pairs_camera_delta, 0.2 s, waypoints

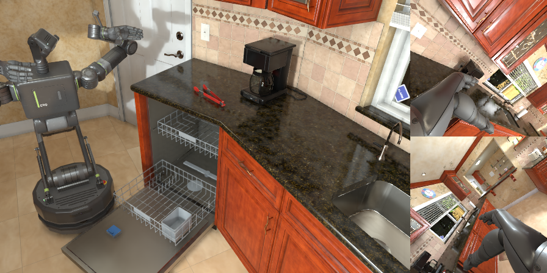R -739 -293 1401, 96 -5 29, 28 42 -86, 96, tips 15 -12 123, 21 106 124, 4 106 125, -13 107 122, -28 104 102. L -376 -518 1673, 67 47 -57, -74 43 -51, 96, tips 15 12 123, 21 -106 124, 4 -106 125, -13 -107 122, -28 -104 102. Camera 1667, 2 -83 -55

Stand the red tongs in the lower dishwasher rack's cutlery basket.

R: position x=-1 y=-1 z=+0 rotation rx=-0.1 ry=+0.0 rz=+0.0 | L: position x=+8 y=+4 z=+4 rotation rx=+1.5 ry=-0.1 rz=+1.1 thumb thumb_x=+0 thumb_y=-5 thumb_z=+1 index index_x=+0 index_y=+5 index_z=+1 middle middle_x=+0 middle_y=+5 middle_z=+0 ring ring_x=+0 ring_y=+5 ring_z=+0 little little_x=+0 little_y=+3 little_z=+2
